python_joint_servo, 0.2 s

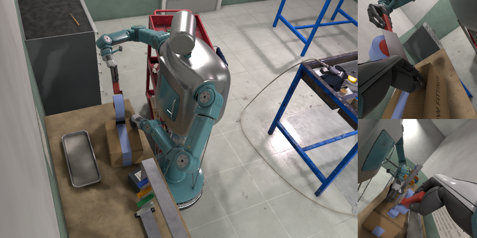R joints 0 67 8 122 126 -66 -55, 329 -235 343, 2 48 -88, 18 86 47, 16, tips 15 31 124, 21 62 125, 3 62 124. L joints 47 35 -87 122 29 -37 21, 294 -39 142, 6 -28 -96, -28 92 -29, 2, tips 15 -39 124, 22 -56 125, 4 -56 125. Torso joints 376. Base. Camera 775 1049 1526, -39 -55 -73, -87 47 11
right.servo_j([0.003, 1.177, 0.143, 2.131, 2.207, -1.159, -0.961])
right.gripper.move(0.016)
right.move_thumb(0.015, 0.031, 0.124)
right.move_index(0.021, 0.062, 0.125)
right.move_middle(0.003, 0.062, 0.124)
left.servo_j([0.823, 0.616, -1.522, 2.124, 0.503, -0.644, 0.363])
left.gripper.move(0.002)
left.move_thumb(0.015, -0.039, 0.124)
left.move_index(0.022, -0.056, 0.125)
left.move_middle(0.004, -0.056, 0.125)
torso.move(0.376)
base.move(0.000, 0.000, 0.000)

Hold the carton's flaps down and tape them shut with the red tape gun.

right.servo_j([-0.110, 1.151, 0.280, 2.091, 2.232, -1.241, -1.024])
right.gripper.move(0.002)
right.move_thumb(0.019, 0.069, 0.105)
right.move_index(0.020, 0.034, 0.113)
right.move_middle(0.004, 0.051, 0.119)
left.servo_j([0.818, 0.616, -1.523, 2.119, 0.499, -0.647, 0.365])
left.gripper.move(0.012)
left.move_thumb(0.014, -0.030, 0.126)
left.move_index(0.022, -0.056, 0.126)
